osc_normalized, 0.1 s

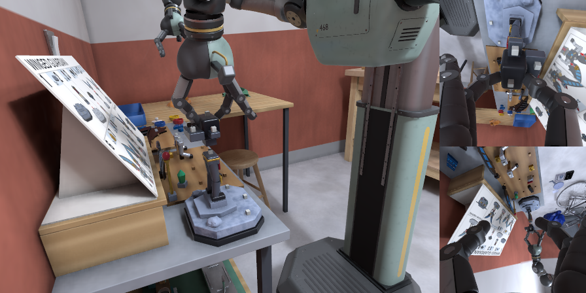R 519 -350 346, 17 56 -81, -95 31 1, 65, tips 0 -43 145, 23 101 131, 0 40 147, -23 101 131. L 570 153 227, -3 -33 -94, 100 -3 -3, 27, tips 0 23 144, 23 -84 143, 0 -22 146, -23 -84 143. Base. Camera 706 629 345, -29 -89 -34, -94 34 -8

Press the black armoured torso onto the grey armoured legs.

[0.000, 0.000, 0.000, 0.000, 0.000, 0.000, -0.02, 0.000, 0.000, 0.000, 0.000, 0.000, 0.000, 0.000, 0.000, 0.000, 0.000, 0.000, 0.000, 0.000, -0.001, 0.003, 0.000, 0.000, 0.000, 0.81, 0.000, 0.000, 0.000, 0.000, 0.000, 0.000, 0.000, 0.000, 0.000, 0.000, 0.000, 0.000, 0.000, 0.000, 0.000]
